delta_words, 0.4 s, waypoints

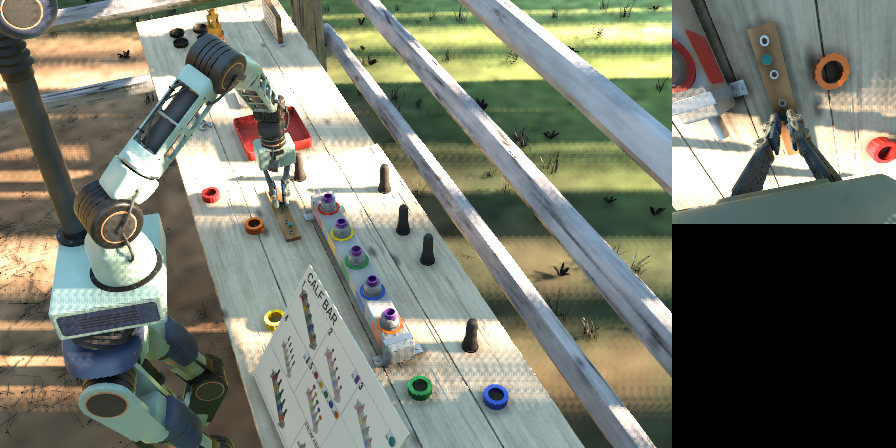R -210 1230 1531, 0 100 0, -95 0 -32, 13. Base. Camera 1268, -3 65 76, 100 5 0

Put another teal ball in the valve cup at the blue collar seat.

R right 47 up 53 near 129 cw 18 close 2
